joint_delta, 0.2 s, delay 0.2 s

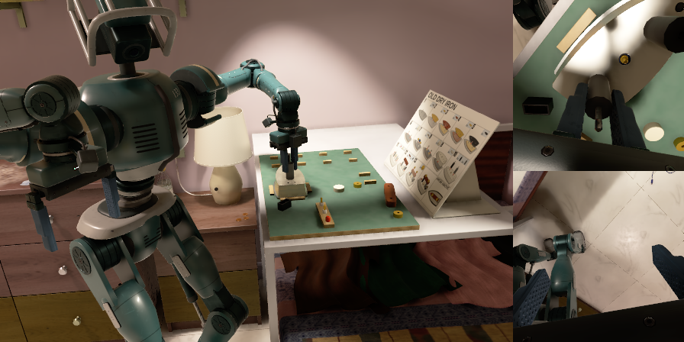R joints 10 106 11 123 -65 98 -145, 307 -370 275, 0 0 -100, 0 -100 0, 110. L joints 77 98 -85 138 -95 83 -163, 266 364 102, 0 0 -100, 39 92 0, 24. Torso joints 387. Base. Camera 901 -714 603, -53 76 -38, 83 56 -6

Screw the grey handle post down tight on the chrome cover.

R498502502499501499500500 L494500501500497496435491
